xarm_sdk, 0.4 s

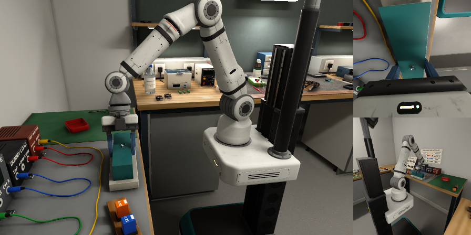R 528 195 68, -1 33 -95, -100 -4 0, 58. Base. Camera 478 882 481, -17 -90 -39, -98 17 2
arm.set_servo_cartesian([527.9, 195.4, 68.0, -179.9, 19.0, -87.6])
arm.set_gripper_position(447)
base.move(0.0, 0.0, 0.0)

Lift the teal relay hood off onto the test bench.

arm.set_servo_cartesian([528.1, 195.4, 88.9, -179.9, 19.0, -87.6])
arm.set_gripper_position(401)
